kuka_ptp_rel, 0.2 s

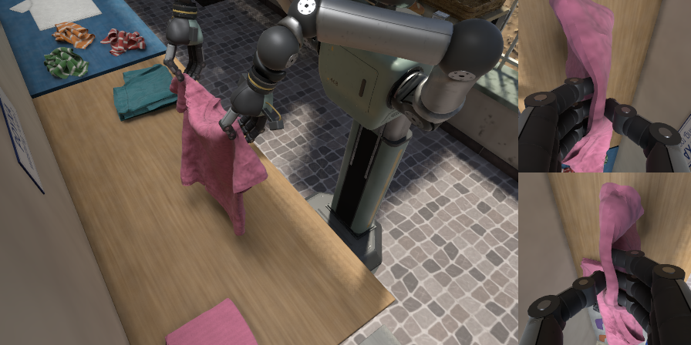R joints 151 34 -123 93 -66 40 -30, 585 -176 1322, 32 25 -91, -94 -1 -34, 0, tips 0 -5 142, 23 11 147, 0 11 146, -23 11 147. L joints 150 23 -122 92 -61 40 -17, 582 89 1320, 33 -21 -92, 94 1 34, 0, tips 0 5 142, 23 -11 147, 0 -11 145, -23 -11 146. Torso joints 760. Base. Camera 857 616 1898, -35 -54 -77, -84 55 -1

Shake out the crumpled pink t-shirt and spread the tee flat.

R: PTP_REL {A1 -0.22, A2 -0.59, A3 0.13, A4 -0.32, A5 0.06, A6 0.03, A7 0.24}
L: PTP_REL {A1 -0.06, A2 0.43, A3 -0.24, A4 0.03, A5 0.08, A6 -0.02, A7 -0.35}
SET_base({forward -10.1, left -53.7, turn_left 0.15})
